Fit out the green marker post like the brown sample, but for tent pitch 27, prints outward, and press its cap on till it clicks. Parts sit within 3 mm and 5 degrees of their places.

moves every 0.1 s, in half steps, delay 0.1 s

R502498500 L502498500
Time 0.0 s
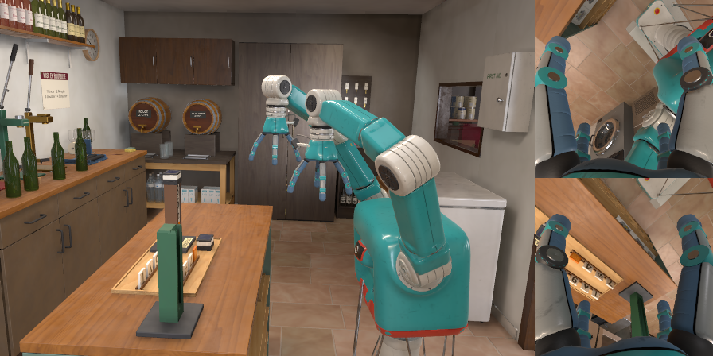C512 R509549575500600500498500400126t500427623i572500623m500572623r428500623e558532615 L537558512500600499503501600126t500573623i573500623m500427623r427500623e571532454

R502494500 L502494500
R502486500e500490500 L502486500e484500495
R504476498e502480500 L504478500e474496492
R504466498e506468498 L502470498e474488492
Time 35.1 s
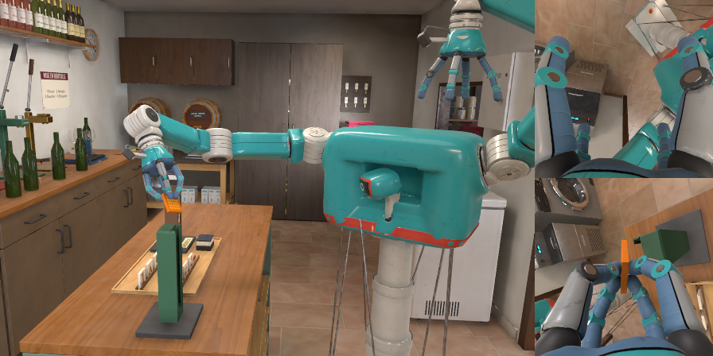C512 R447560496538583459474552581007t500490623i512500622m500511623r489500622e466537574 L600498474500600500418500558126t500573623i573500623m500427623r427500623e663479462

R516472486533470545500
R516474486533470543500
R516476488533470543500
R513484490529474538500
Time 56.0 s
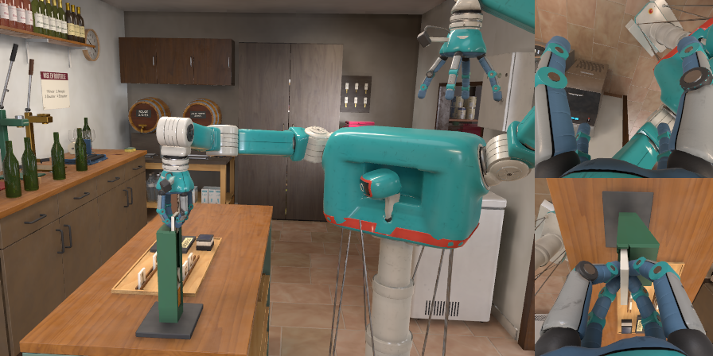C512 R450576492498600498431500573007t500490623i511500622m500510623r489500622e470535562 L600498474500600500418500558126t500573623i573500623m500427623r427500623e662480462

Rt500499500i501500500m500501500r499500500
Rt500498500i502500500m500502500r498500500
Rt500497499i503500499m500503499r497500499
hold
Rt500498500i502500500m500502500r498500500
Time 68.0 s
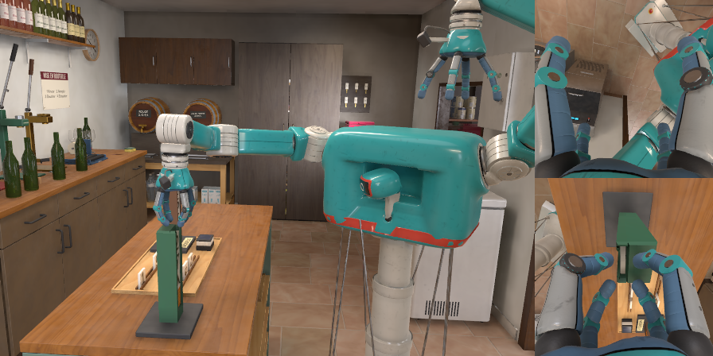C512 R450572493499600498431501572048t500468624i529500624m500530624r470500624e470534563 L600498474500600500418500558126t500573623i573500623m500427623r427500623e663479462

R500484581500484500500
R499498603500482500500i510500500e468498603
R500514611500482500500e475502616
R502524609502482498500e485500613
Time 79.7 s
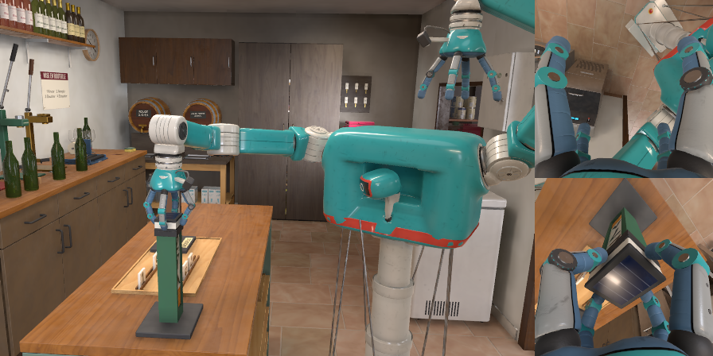C512 R447574492499600500400499506051t500468623i538500623m500532623r463500623e471533559 L600498474500600500418500558126t500573623i573500623m500427623r427500623e662480462

Ri501500500m500501499r501500500
Ri498500500
hold
R502492502t500491500i505500500m500511501r494500500
R502480502t500487500i510500500m500515501r489500500
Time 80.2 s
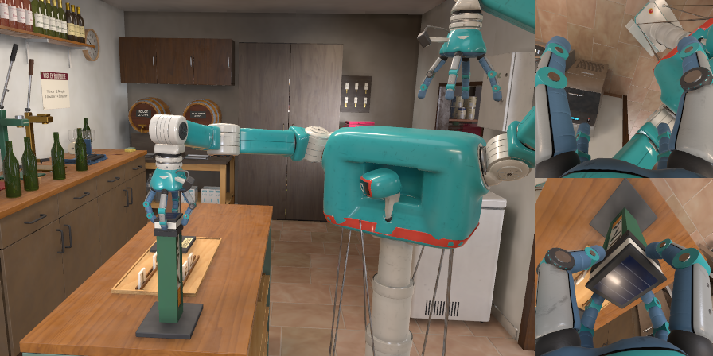C512 R447574492499600500400499506058t500464623i539500623m500535623r462500623e471533559 L600498474500600500418500558126t500573623i573500623m500427623r427500623e662480462

R500458502t500488500i510500500
R502434502
R516424486
R537434462m500502500
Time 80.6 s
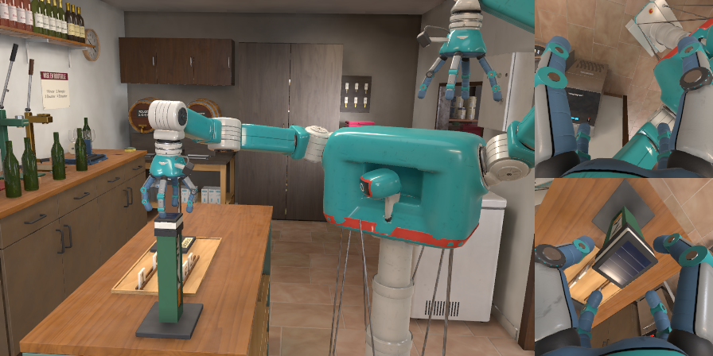C512 R447562491499600500400499506082t500452623i548500623m500547623r452500623e474527556 L600498474500600500418500558126t500573623i573500623m500427623r427500623e662480462

R554454444r499500500
R559472437
R549486448
R535492466500500502500
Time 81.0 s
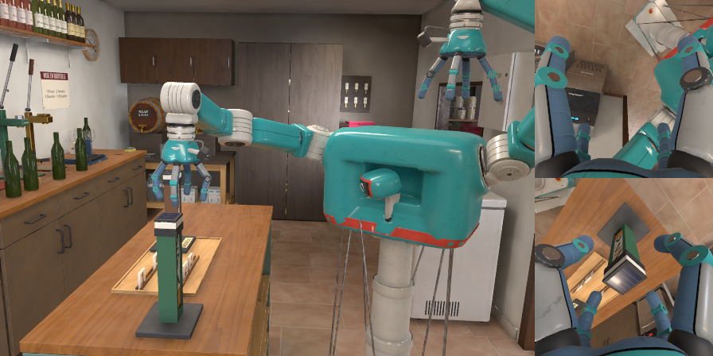C512 R459556478499600500400499506083t500452623i548500623m500548623r452500623e483523544 L600498474500600500418500558126t500573623i573500623m500427623r427500623e662480462

R518494484
hold
hold
hold
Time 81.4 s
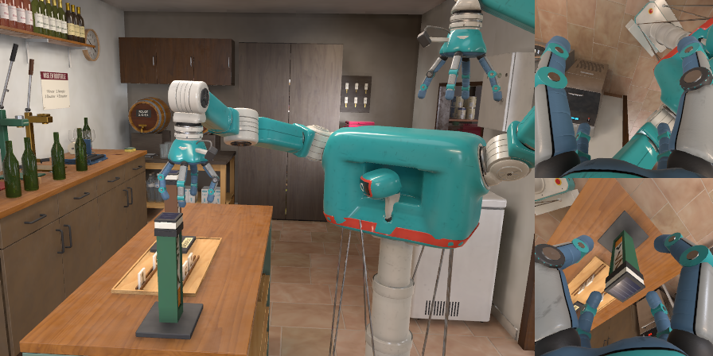C512 R461556476498600500400498506083t500452623i548500623m500548623r452500623e485523542 L600498474500600500418500558126t500573623i573500623m500427623r427500623e662480462

hold
hold
hold
hold
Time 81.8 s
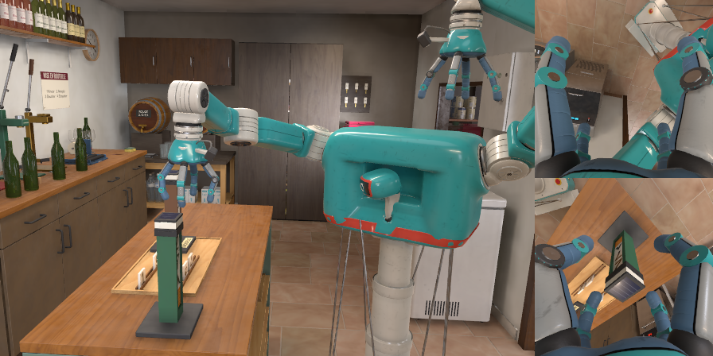C512 R461556476498600500400498506083t500452623i548500623m500548623r452500623e485523542 L600498474500600500418500558126t500573623i573500623m500427623r427500623e662480462

hold
hold
hold
hold
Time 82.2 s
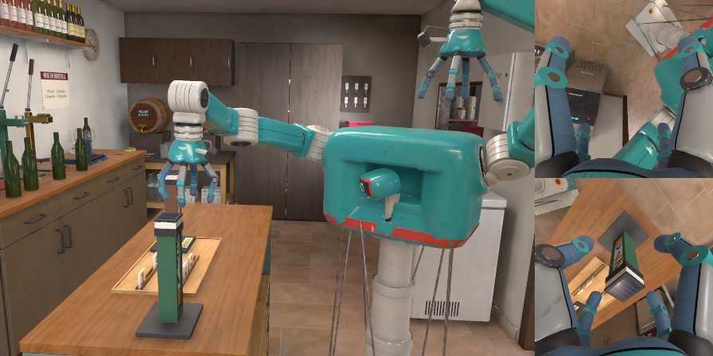C512 R461556476498600500400498506083t500452623i548500623m500548623r452500623e485523542 L600498474500600500418500558126t500573623i573500623m500427623r427500623e662480462

done
